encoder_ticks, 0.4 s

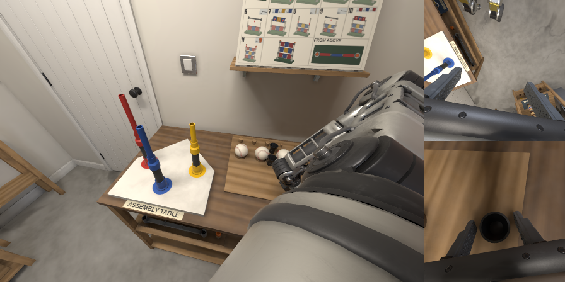R joints 21 96 -88 117 -138 70 173, 86 -545 52, -34 -53 -78, -84 55 0, 65. L joints 160 41 -112 101 -35 107 -122, 292 177 570, 0 0 -100, 0 100 0, 110. Torso joints 485. Base. Head -43 40. Camera 102 -58 587, 56 -52 -64, -68 -73 0
2291,3137,1050,3377,479,2839,4015,65,3864,2509,772,3194,1647,3266,663,110,485,0,0,2048,1558,2504

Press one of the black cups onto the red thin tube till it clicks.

2291,3136,1050,3378,478,2842,4015,4,3864,2509,772,3193,1647,3266,663,110,485,0,0,2048,1559,2504
